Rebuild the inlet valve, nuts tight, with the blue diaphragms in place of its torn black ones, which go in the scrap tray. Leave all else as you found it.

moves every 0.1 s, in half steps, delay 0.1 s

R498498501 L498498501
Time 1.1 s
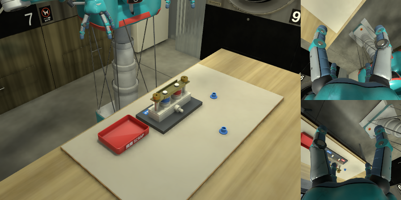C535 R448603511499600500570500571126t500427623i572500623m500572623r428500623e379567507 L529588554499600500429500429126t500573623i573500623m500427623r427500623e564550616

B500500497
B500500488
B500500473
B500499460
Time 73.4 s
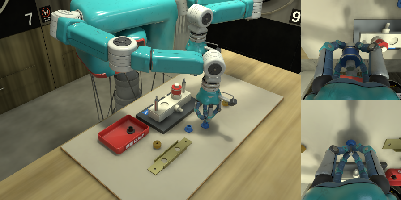C535 R548659448500600500400500496012t500488623i513500623m500513623r488500623e477601459 L541635493500600500504500400035t500524624i525500622m500475624r476500623e598587538

R499522498t500494500 Lt500489495i488499495m498515494r513499495
R499526498t500498500i502500500m500502500r497500500 Li488499495m498515494r513499495
R498520501t500505500i496500500m500495500r505500500 Li488499495m498515494r513499495
R500512503t500505500i496500500m500495500 Li488499495m498515494r513499495
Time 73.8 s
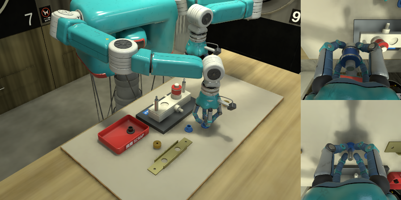C535 R548664448500600500400500496024t500481623i519500623m500519623r481500623e477603460 L541635493500600500504500400035t500524623i525500622m500475624r476500623e598587538

Rt500505500i496500500m500494500r506500500 Li488499495m498515494r513499495
Rt500505500i496500501m500494500r506500500 Li488499495m498515494r513499495
Rt500499500i496500501m500499500r501500500 Li488499495m498515494r513499495
Rt500502499i499500499m500497498r504500498 Li488499495m498515494r513499495
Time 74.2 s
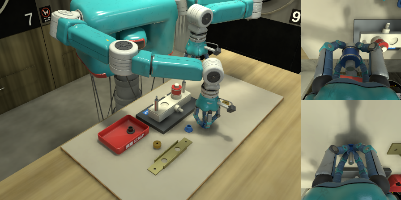C535 R548666448500600500400500495014t500486624i515500624m500514625r486500625e477604460 L541635493500600500504500400035t500524623i525500622m500475624r476500623e598587538

Rt500506497i494500496m500491495r509500495 Li488499495m498515494r513499495
Rt500509496i490500494m500487494r513500493 Li488499495m498515494r513499495
Li488499495m498515494r513499495
R498492501i492500496m500490495r510500495 Li488499495m498515494r513499495
R498484501t500506497i494500497m500492496r508500496 Li488499495m498515494r513499495
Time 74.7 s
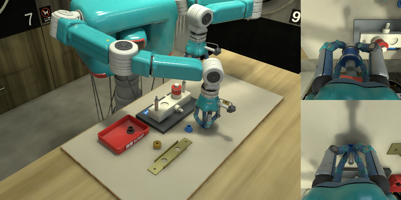C535 R548666448500600500400500496013t500487623i514500623m500513624r487500623e477604460 L541635493500600500504500400035t500524623i525500622m500475624r476500623e598587538

R487462506 Li488499495m498515494r513499495
R470436514 Li488499495m498515494r513499495
R446432524 Li488499495m498515494r513499495
R424446534 Li488499495m498515494r513499495
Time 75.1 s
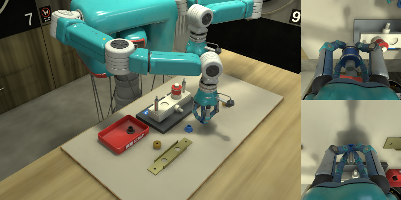C535 R545659449500600500400500496013t500487623i514500623m500513624r487500623e473600455 L541635493500600500504500400035t500524623i525500622m500475624r476500623e598587538

R406462540i492500496m500490495r509500496 Li488499495m498515494r513499495
R390476546500502503500t500507497i491500496m500489495r510500496 Li488499495m498515494r513499495
R384486550t500508496i490500495m500488494r511500494 Li488499495m498515494r513499495
R404496544r512500494 Li488499495m498515494r513499495
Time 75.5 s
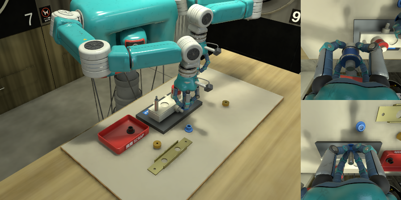C535 R527650457501600499400501496013t500487623i514500623m500513624r487500624e456596442 L541635493500600500504500400035t500524623i525500622m500475624r476500623e598587538

R434500532 Li488499495m498515494r513499495
R468502518 Li488499495m498515494r513499495
Rt500507497i492500497m500490496r510500496 Li488499495m498515494r513499495
R498498501t500506497i494500497m500491496r508500496 Li488499495m498515494r513499495
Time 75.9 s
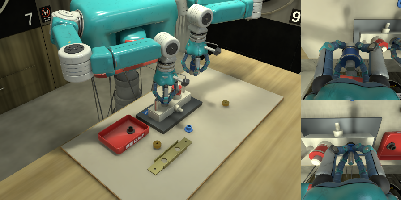C535 R512650464500600500400500497012t500487623i514500623m500513624r487500623e445596437 L541635493500600500504500400035t500524623i525500622m500475624r476500623e598587538

Li488499495m498515494r513499495
Li488499495m498515494r513499495
Li488499495m498515494r513499495
R500498503 Li488499495m498515494r513499495
R500506503 Li488499495m498515494r513499495
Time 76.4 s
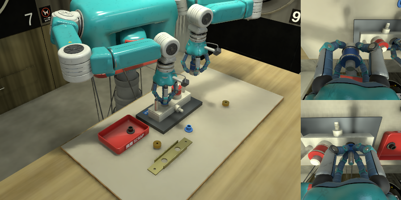C535 R512650464500600500400500497013t500487623i514500623m500513624r487500624e445596437 L541635493500600500504500400035t500524623i525500622m500475624r476500623e598587538

R500514503 Li488499495m498515494r513499495
R500514503 Li488499495m498515494r513499495
R500510503 Lt500490496i488499495m498515494r513499495
R500506503 Li488499495m498515494r513499495
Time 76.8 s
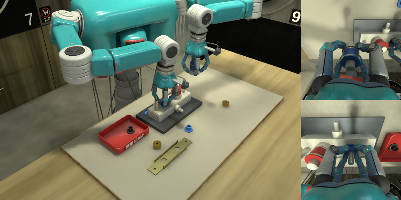C535 R512653464500600500400500497013t500487623i514500623m500513624r487500624e445598437 L541635493500600500504500400035t500524623i525500622m500475624r476500623e598587538

R498500501 Li488499495m498515494r513499495
Li488499495m498515494r513499495
Li488499495m498515494r513499495
R498498501t500504498i495500498m500493497r506500498 Li488499495m498515494r513499495
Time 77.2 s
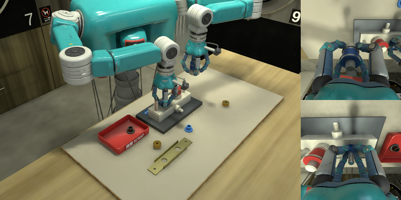C535 R512654464500600500400500497013t500487623i514500623m500513624r487500624e445598437 L541635493500600500504500400035t500524623i525500622m500475624r476500623e598587538

Rt500501499i498500499m500498499r502500499 Li488499495m498515494r513499495
Rt500499500i501500500m500501500r499500500 Li488499495m498515494r513499495
Rt500498500i502500500m500502500r498500500 Li488499495m498515494r513499495
R498496501t500497500i503500500m500503500r497500500 Li488499495m498515494r513499495
R498482501t500496500i504500500m500504500r496500500 Li488499495m498515494r513499495
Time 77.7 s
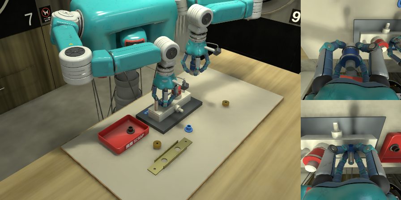C535 R512654464500600500400500497017t500485623i516500623m500515624r485500624e445598437 L541635493500600500504500400035t500524623i525500622m500475624r476500623e598587538

R500462503t500496500i504500500m500506500r494500500 Li488499496m498515494r513499496
R500442503m500504499r496500499 Li488499496m498515494r513499496
R497432500t500497499i503500500m500503499r496500499 L496496498i488499496m498515494r514499495
R482440481t500498500m500502500 L481496484i488499496m498516494r514499495
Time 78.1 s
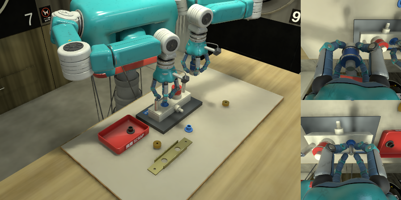C535 R512645464500600500400500497026t500480623i520500623m500520623r481500623e445595437 L541635493500600500504500400035t500524623i525500623m500475624r476500623e598587538

R464456459m500502500r498500500 L463496465i488499495m498516494r514499495
R440472430 L433496437i488499495m498515494r513499495
R424482407 L411498416i488499495m498515494r513499495
R416488398 L399502405i488499496m498515494r514499495
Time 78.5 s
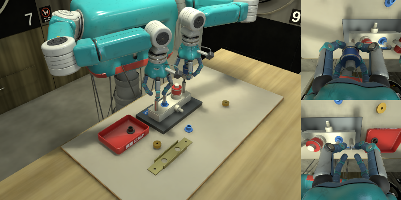C535 R502637453500600500400500497029t500479623i521500623m500522623r479500623e436590434 L531635483500600500504500400035t500524623i525500622m500475624r476500623e591587529

R419492403 L404506409i488499496m498515494r514499495
R437496425 L427512432i488499496m498515494r514499495
R459498448 L454516456i488499495m498515494r514499495
R481496477 L481510479i488499495m498515494r514499495
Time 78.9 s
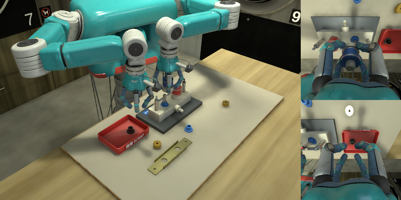C535 R487636434500600500400500497030t500479623i521500623m500522623r478500623e416589432 L513638466500600501504501400035t500524623i525500623m500475624r476500623e570588513

R494496495 L495502496i488499495m498515494r514499494
Li488499495m498515494r514499494
R500498503499500498500 Li488499495m498515494r514499494
Li488499495m498515494r513499495
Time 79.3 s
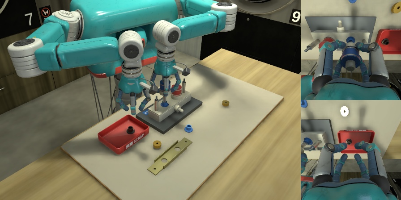C535 R485636432500600500400500497030t500479623i521500623m500522623r478500623e414589432 L511639464500600500504500400035t500524623i525500622m500475624r476500623e566589512

Li488499495m498515494r513499495
L498498501i488499496m498516494r513499495
L500512500i488499496m498516494r513499495
L500528500i488499496m498515494r514499495
L500546503i488499495m498515494r514499495
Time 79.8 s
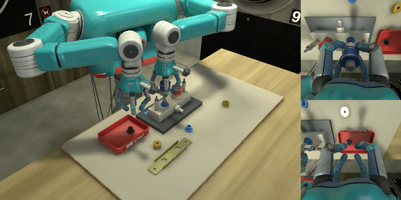C535 R485636432500600500400500497030t500479623i521500623m500522623r478500623e413589432 L511640464500600500504500400035t500524623i525500623m500475624r476500623e567589512

L500556503i488499495m498515494r514499495
L500544503i488499495m498516494r514499494
L498524501i488499495m498516494r514499494
L498508501i488499495m498515493r514499494
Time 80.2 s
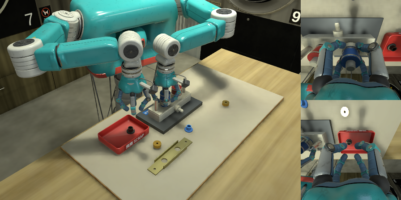C535 R485636432500600500400500497030t500479623i521500623m500522623r478500623e413589432 L512651464500600500504500400035t500524623i525500622m500475624r476500623e567595511

Li488499496m498515494r513499495
Li488499495m498515494r513499495
Li488499495m498515494r513499495
Lt500492497i491499497m498512496r510499496
Lt500497499i497500499m499504499r504500499
Lt500501500i501500500m500499500r499500500
Lt500502500i502500500m500498500r498500500
L498496501t500503500i503500500m500497500r497500500
L498482501t500504500i504500500m500496500r496500500
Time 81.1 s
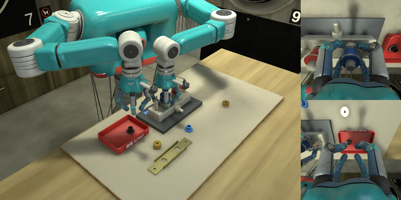C535 R485636432500600500400500497030t500479623i521500623m500522623r478500623e413589432 L511652464500600500504500400040t500526624i527500623m500473624r474500623e567596511

L500462503t500506500i506500501m500495500r494500500
L500442503i504500501
L501432504
L509442513t500504500i503500500m500496500r496500500
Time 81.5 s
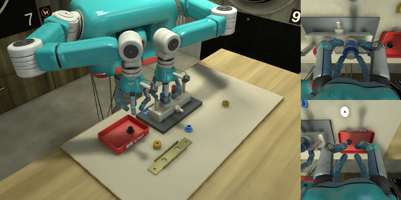C535 R485636432500600500400500497030t500479623i521500623m500522623r478500623e413589432 L511644464500600500504500400050t500532624i532500623m500468624r468500623e567592512

L521462527i503500500
L538476544
L549482556
L543490550
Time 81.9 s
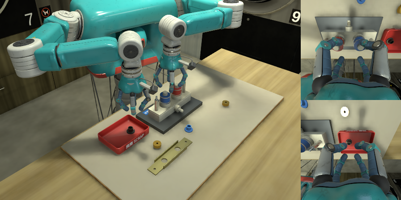C535 R485636432500600500400500497030t500479623i521500623m500522623r478500623e413589432 L518636471500600500504500400057t500535624i535500624m500465624r465500623e573587515

L527494535
L512496516
hold
hold
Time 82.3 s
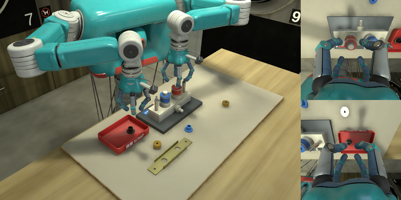C535 R485636432500600500400500497030t500479623i521500623m500522623r478500623e413589432 L523635477500600500504500400057t500535624i535500624m500465624r465500623e581587520

L498498501
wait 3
L498508501
L498520501
L501538502
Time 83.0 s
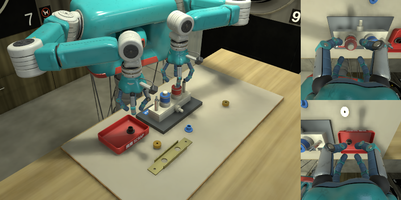C535 R485636432500600500400500497030t500479623i521500623m500522623r478500623e413589432 L523636477500600500504500400057t500535624i535500624m500465624r465500623e581587520

L501552502
L500558503
L498550501t500495500i495500500m500506500r505500500
L498534501t500494500i494500500
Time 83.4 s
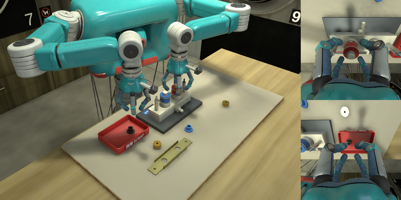C535 R485636432500600500400500497030t500479623i521500623m500522623r478500623e413589432 L523647477500600500504500400057t500535624i535500624m500465624r465500623e582593520

L498518501t500494500i494500500m500506500r505500500
L498506501t500494500i494500500m500507500r505500500
Lt500494500i494500500m500507500r505500500
L500498503499498498500t500494500i494500500m500507500r505500500
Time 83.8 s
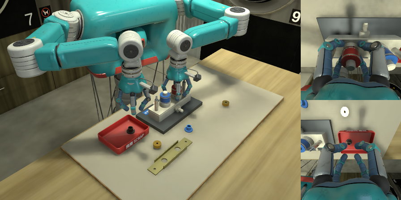C535 R485636432500600500400500497030t500479623i521500623m500522623r478500623e413589432 L523652477500600500504500400043t500528624i528500624m500471624r470500623e582596520

Li494500500m500502499r505500500
L500498500500500500500t500499499i499500499r506500500
L500498500t500495498i494500497m500508497r505500498
Lt500491496i489500495m500514495r510500496
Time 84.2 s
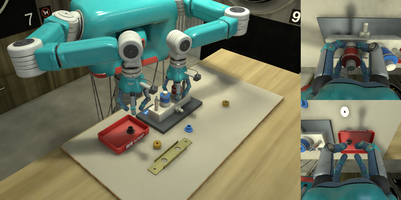C535 R485636432500600500400500497030t500479623i521500623m500522623r478500623e413589432 L523652477500600500504500400038t500525624i525500624m500474624r474500624e582596520

L500494503t500491497i488500496
L500478503
R502496503 L498458501
R517496520 L498438501
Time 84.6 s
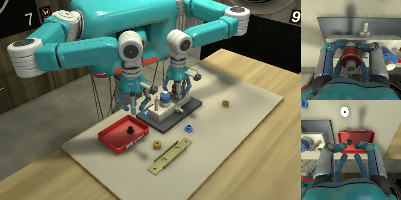C535 R485636432500600500400500497030t500479623i521500623m500522623r478500623e413589432 L523651477500600500504500400036t500524623i524500623m500475624r475500623e582595520

R533498543 L501426504r510500496
R559502573 L517436520t500490496i487500495m500515495r511500495
R578504597 L537454538i486500494m500516494r513500495
R589504609 L565472564t500489496i485500494r513500495
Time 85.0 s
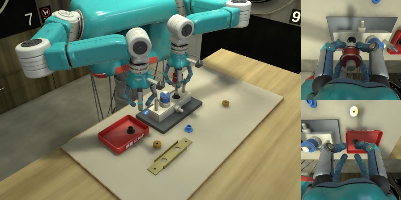C535 R493637440500600500400500497030t500479623i521500623m500522623r478500623e421590432 L524638478500600500504500400036t500524623i524500623m500475624r475500623e583588522

R589502611 L586484586
R589502611 L595494597
R585502606500500500500 L592498592
R566502583 L571502572
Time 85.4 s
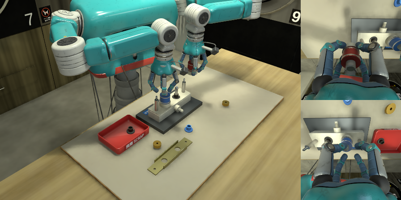C535 R512638464500600500400500497030t500479623i521500623m500522623r478500623e445590437 L542634494500600499504499400035t500524623i524500623m500475624r475500623e599586539

R544500555 L545502549502502499500
R521498527 L519498523
L505496507
hold
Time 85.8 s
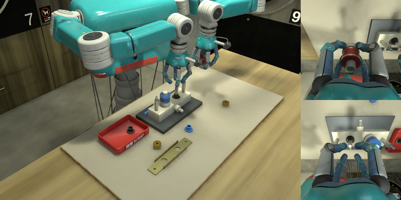C535 R523639476500600500400500497030t500479623i521500623m500522623r478500623e459590444 L553635505500600500503500400035t500524623i524500623m500475624r475500623e607587554

hold
hold
R498512501
R500532500500498500500
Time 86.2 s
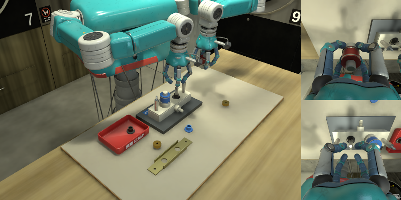C535 R523639476500600500400500497030t500479623i521500623m500522623r478500623e459590444 L553635505500600500503500400035t500524623i524500623m500475624r475500623e607587554

R500552500
R500564500t500505500i496500500m500496500r504500500
R498552501t500506500m500495500
R498532501t500506500i495500500m500495500r505500500
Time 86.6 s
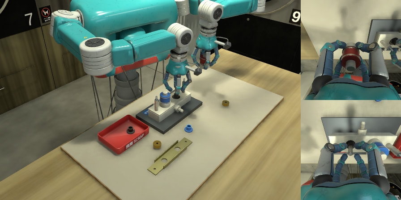C535 R524649476500600500400500496028t500480623i521500623m500521623r479500623e459596444 L553635505500600500503500400035t500524623i524500623m500475624r475500623e607587554

R500512503t500506500i495500500m500495500r505500500
R500502503500498500500t500506500i495500500m500495500r505500500
Rt500506500i495500500m500495500r505500500
Rt500500499i495500500m500499499r505500500
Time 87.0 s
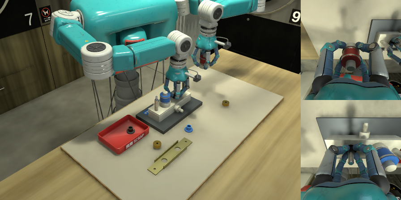C535 R524654476500600500400500495015t500487624i515500623m500516624r485500623e459598444 L553635505500600500503500400035t500524623i524500623m500475624r475500623e607587554

Rt500503498i498500499m500496498r502500499
Rt500507496i493500496m500491496r507500496
R500496500t500510496i490500494m500488495r511500494
R498484501
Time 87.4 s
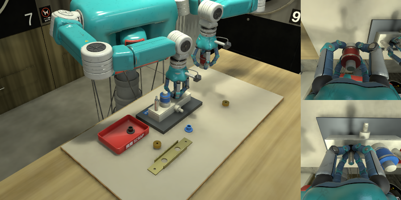C535 R524654476500600500400500495013t500488623i513500623m500515623r486500623e459598444 L553635505500600500503500400035t500524623i524500623m500475624r475500623e607587554

R497468500
R490444493
R476424483
R453424462
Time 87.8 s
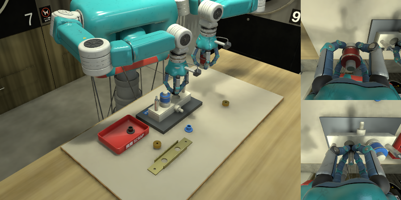C535 R522645475500600500400500495012t500489624i513500623m500515624r486500623e458595443 L553635505500600500503500400035t500524623i524500623m500475624r475500623e607587554

R432442442
R416466427
R409486420
R408504418
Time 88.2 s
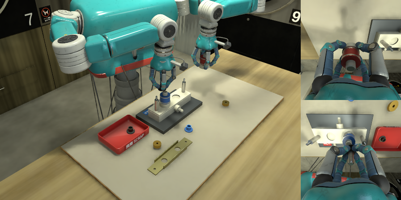C535 R507635462500600500400500495012t500489624i513500623m500515624r486500623e443589436 L553635505500600500503500400035t500524623i524500623m500475624r475500623e607587554

R409518420
R410530421
R414540424
R420552429
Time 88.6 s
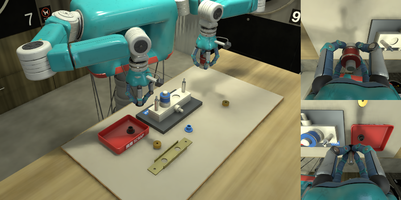C535 R487641444500600500400500495012t500489624i513500623m500515624r486500623e419591432 L553635505500600500503500400035t500524623i524500623m500475624r475500623e607587554

R429560438
R451554459
R476542480 Li486499494m501516494
R494522495 Li486499494m501516494
